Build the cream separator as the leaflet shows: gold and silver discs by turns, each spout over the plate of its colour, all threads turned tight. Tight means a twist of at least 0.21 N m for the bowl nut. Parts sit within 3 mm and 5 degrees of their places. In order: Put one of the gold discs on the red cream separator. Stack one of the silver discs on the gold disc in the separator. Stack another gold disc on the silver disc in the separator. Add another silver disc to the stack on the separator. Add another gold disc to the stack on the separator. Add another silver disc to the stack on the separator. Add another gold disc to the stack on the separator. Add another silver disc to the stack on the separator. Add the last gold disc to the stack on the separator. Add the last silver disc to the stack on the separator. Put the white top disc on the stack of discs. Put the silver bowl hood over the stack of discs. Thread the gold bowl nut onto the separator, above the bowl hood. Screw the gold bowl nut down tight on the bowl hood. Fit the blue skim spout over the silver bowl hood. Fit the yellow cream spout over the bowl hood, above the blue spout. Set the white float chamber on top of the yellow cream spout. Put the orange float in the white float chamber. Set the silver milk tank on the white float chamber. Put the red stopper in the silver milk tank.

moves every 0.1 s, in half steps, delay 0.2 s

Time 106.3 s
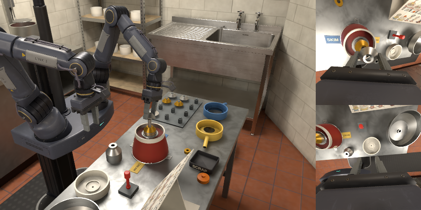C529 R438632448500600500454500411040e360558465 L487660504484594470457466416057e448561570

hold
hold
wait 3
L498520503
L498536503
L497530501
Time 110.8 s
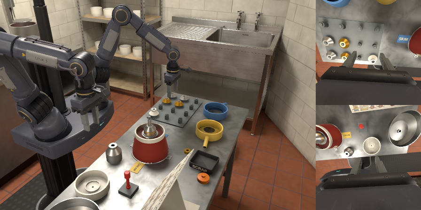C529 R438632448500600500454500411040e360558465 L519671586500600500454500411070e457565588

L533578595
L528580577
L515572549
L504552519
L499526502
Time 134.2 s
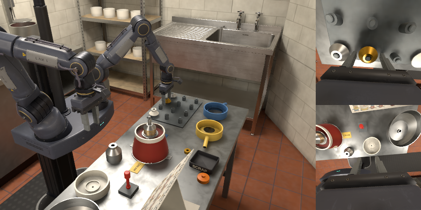C529 R438632449500600500454500411040e360558464 L510703621500600500454500411070e472579599

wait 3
L497500501500500500495
hold
hold
L498482499
L497460493
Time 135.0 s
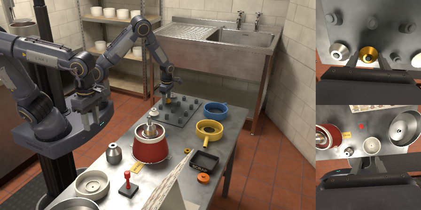C529 R438632449500600500454500411040e360558464 L510703621500600500455500411057e472579599

L490436464
L483424433
L479424406496500502500
L476432392492500504500
L475440384491502506500
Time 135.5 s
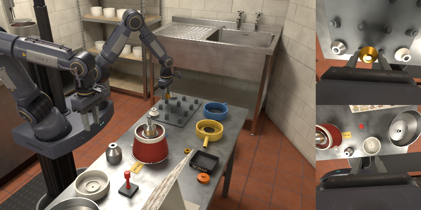C529 R438632449500600500454500411040e360558464 L508689611500600500455500411057e463570594

L472444380488502507500
L471444374486500507500e471482471
L472448377486500507500
L474452374486500507500
L473456373486500507500
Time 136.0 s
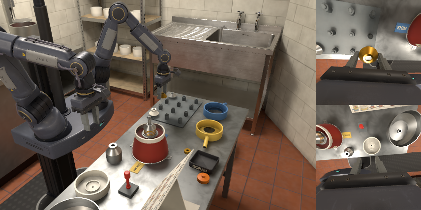C529 R438632448500600500454500411040e360558464 L501671576494599488455487412057e445559588

L473458373486500507500
L471460374486500507500
L471464372486500507500
L471468372487500505500
L470472369489500505500e514510432
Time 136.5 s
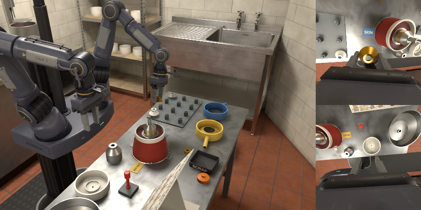C529 R438632448500600500454500411040e360558464 L494660541488596476456473414057e441557584

L471478372489500505500e515514424
L473492376
L477508395
L484524434
L493532471
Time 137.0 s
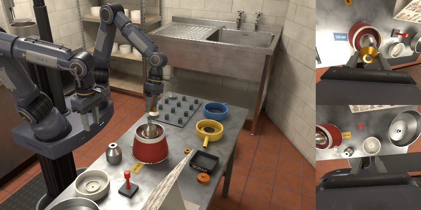C529 R438632448500600500454500411040e360558465 L487656508484594471457467416057e442559568

L499522494
hold
hold
hold
hold
hold
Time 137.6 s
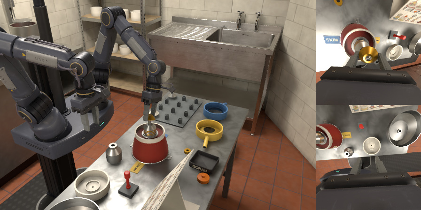C529 R438632448500600500454500411040e360558465 L487661504484594470457466416057e443561564

L498502506
hold
hold
hold
L499518502
L499534502498500499500
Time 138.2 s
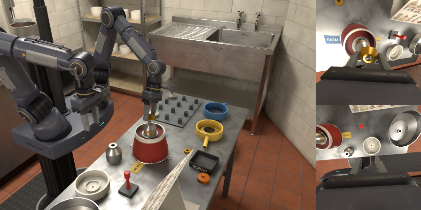C529 R438632448500600500454500411040e360558465 L487661504484594470457466416057e444560565

L497528501
L496512499501500498500
L497508501514500493500
L499512504526500486500
L500516507534500482500
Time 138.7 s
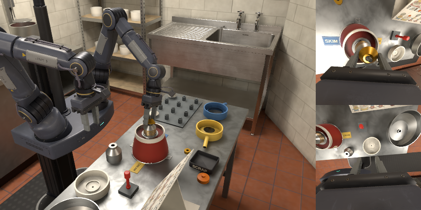C529 R438632448500600500454500411040e360558465 L487666504487595473456470415057e444562561

L502520508534500482500
L501524506527500485500
L501524506519500489513
L499516504
hold
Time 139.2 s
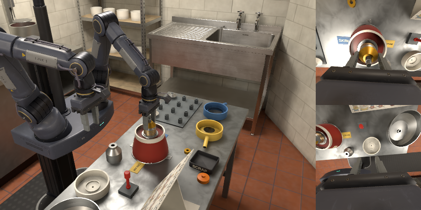C529 R438632448500600500454500411040e360558465 L487671505500600499454499411057e437565547

hold
L498502503
hold
hold
hold
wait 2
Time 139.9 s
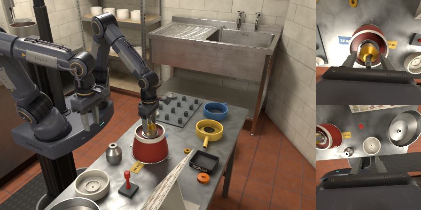C529 R438632448500600500454500411040e360558465 L487672505500600500454500411070e437565546

L496502502
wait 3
L499480502e503506488
L499454504
L502426516
L507410536
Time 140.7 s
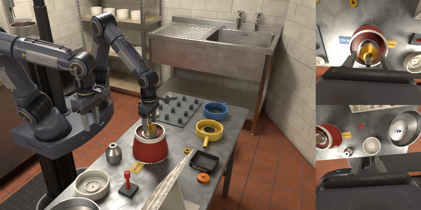C529 R438632448500600500454500411040e360558465 L487668505500600500454500411070e435563547

L516420573
L524444608
L529470628
L530488634
L530502638e519498551
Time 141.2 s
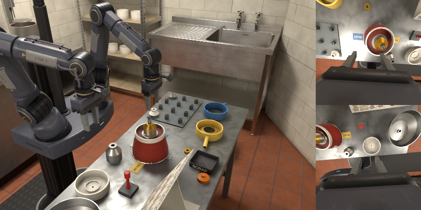C529 R438632448500600500454501411040e360558464 L492650525500600499454499411070e432556568

L530512634
L530518634
L529522636
L528526630
L528530630
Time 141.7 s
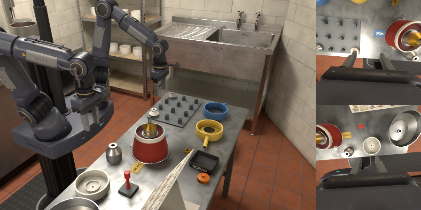C529 R438632448500600500454500411040e360558464 L501653561500600499454499411070e434555587

L528536630
L527538627
L529542626e569524479
L527546624
L526550622
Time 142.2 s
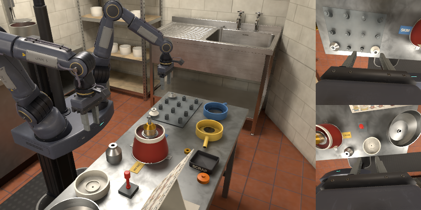C529 R438632449500600500454500411040e360558464 L509663596500600499454499411070e443558591

L527554624
L526562622
L524570615
L522582604
L517588586
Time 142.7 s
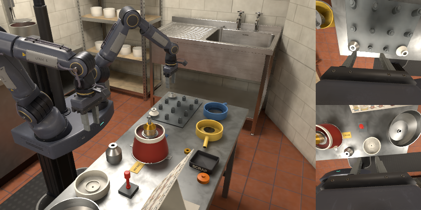C529 R438632449500600500454500411040e360558464 L517679627500600499454499411070e463570596

L509580554
L502560523
L498530503
hold
L497500498
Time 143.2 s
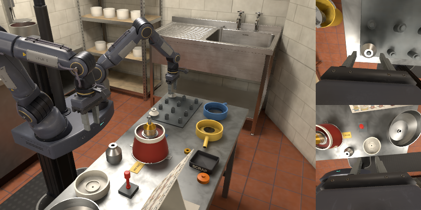C529 R438632449500600500454500411040e360558464 L520696640500600499454500411070e475583604

hold
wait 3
L498498499
hold
L498500499
hold
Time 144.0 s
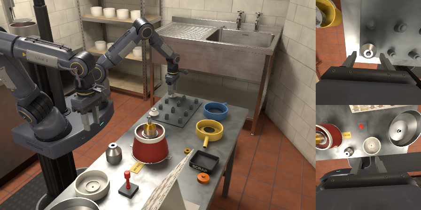C529 R438632449500600500454500411040e360558464 L520696640500600500454500411070e475583603

hold
L496516499
L496530499e527530489
L497536501
L498532499502500501500
L497520501
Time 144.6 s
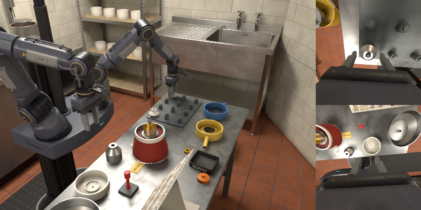C529 R438632449500600500454500411040e360558464 L520701639500600500454500411070e477586603

L497508501
hold
L496502499498500499483
hold
L497500501500500500500
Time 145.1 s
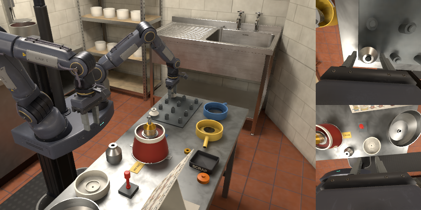C529 R438632449500600500454500411040e360558465 L520703639500600500454500411070e478588603

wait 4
L497500501500500500495
hold
hold
L497482498
L494458491
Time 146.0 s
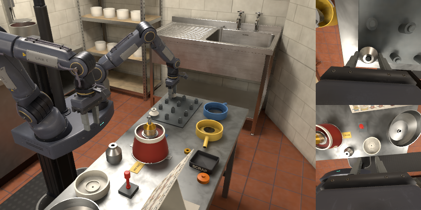C529 R438632449500600500454500411040e360558464 L520703639499600500454500411057e478588603

L488438461
L480426426
L473428397497500501500
L469434382493500503500
L468442377492500504500
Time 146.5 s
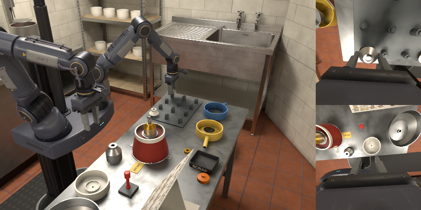C529 R438632449500600500454500411040e360558464 L517689629500600500454500411057e468574596

L468448377491500506500e459466453
L465450373488500507500e461472457
L465454373488500507500e466478468
L465456373488500507500e472482474
L466458368487500508500e477488473
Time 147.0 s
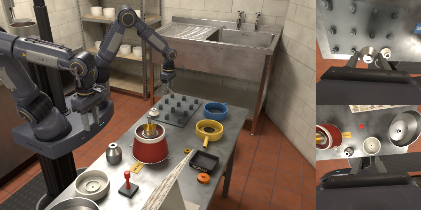C529 R438632448500600500454500411040e360558464 L509674595496600492455491411057e451562587

L466460368486500507500e485494473
L465462370487500505500e490496469
L464462367487500505500
L464466367487500505500
L466470368488500507500
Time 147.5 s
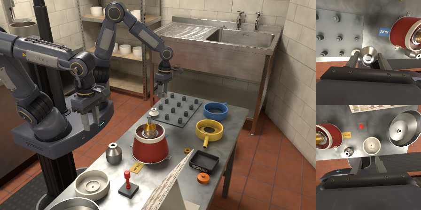C529 R438632448500600500454500411040e360558464 L501663560490598481455478413057e442558584

L465474370488500507500
L466478368489500505500
L464484367491500503500e511512423
L466496371
L471510389
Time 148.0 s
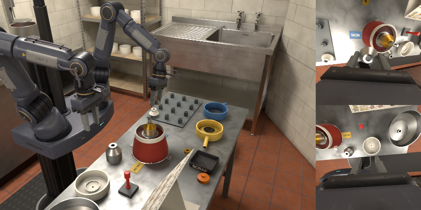C529 R438632448500600500454500411040e360558464 L493657528485595472457469416057e441557577

L480524426
L490530469
L497522493
hold
hold
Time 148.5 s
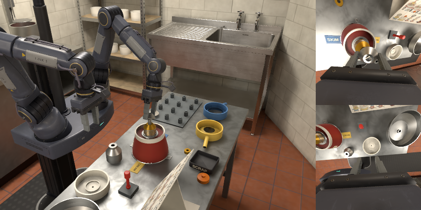C529 R438632448500600500454500411040e360558464 L487660503484594470457466416057e442560562

L498500503
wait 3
L499502504
hold
hold
L496500502
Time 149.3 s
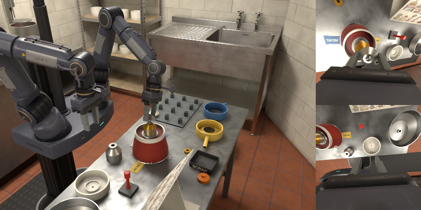C529 R438632448500600500454500411040e360558464 L487661504485594470457466416057e442560562

hold
L498510503
L498528503
L496532502
L496520499
L497508498505500496500
L499508502519500489500
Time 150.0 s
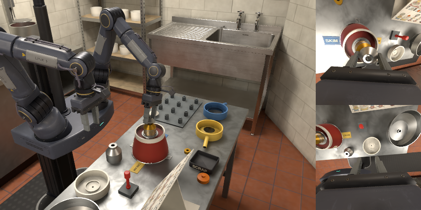C529 R438632448500600500454500411040e360558464 L487666504485594470457466416057e444562560

L499514504530500484500
L500520507534500482500
L500522507530500484500
L500520507523500487500e485530432
L499514504514500493513
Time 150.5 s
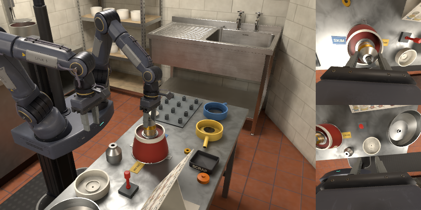C529 R438632448500600500454500411040e360558465 L487668504494599488455487412057e438563551

hold
L498504503
hold
hold
L499500502
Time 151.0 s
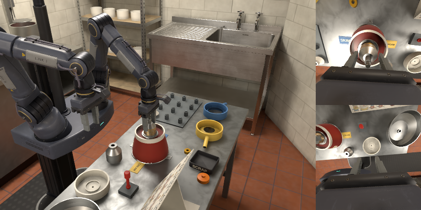C529 R438632448500600500454500411040e360558464 L487671505500600500454500411070e433565543

hold
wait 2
L498482503
L498458503
L499422509
L498400521
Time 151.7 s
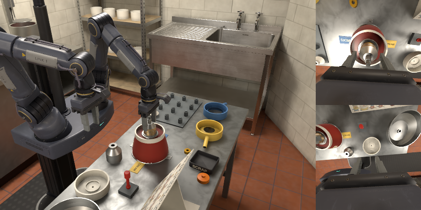C529 R438632448500600500454500411040e360558465 L487667505500600500454500411070e432564545

L499404548
L502424576501500498476
L503460603e500482560
L502494622e505486561
L501524626e514492555
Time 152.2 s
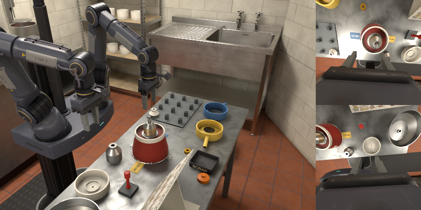C529 R438632448500600500454501411040e360558464 L488646520501600500454500411070e427556565

L503540625502500501500e520498545
L503552620e524502533
L503560618e528506523
L500566611e530506509
L501570609
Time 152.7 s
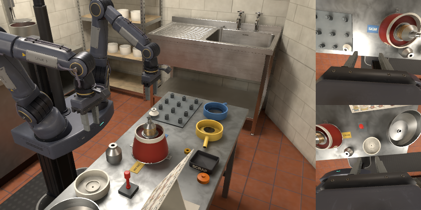C529 R438632448500600500454500411040e360558464 L489657552500600500454500411049e429554583

L502574605
L502580600
L501584588
L500584572
L499568545
